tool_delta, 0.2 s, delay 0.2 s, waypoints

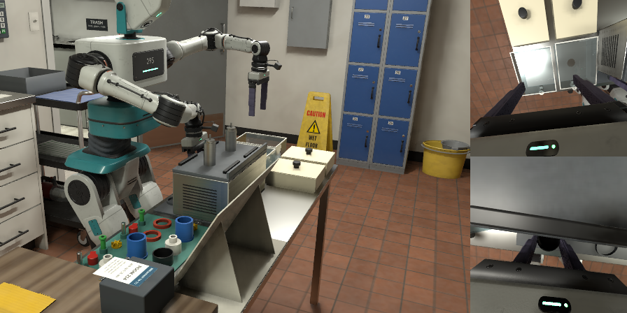R -120 652 1678, 11 99 -4, -39 0 -92, 55. L 110 446 1963, 0 100 0, -39 0 -92, 128. Base. Camera 687, 1 32 95, 100 -3 0

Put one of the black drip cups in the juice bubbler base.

R500500502500502500486 L500500500 B500500500
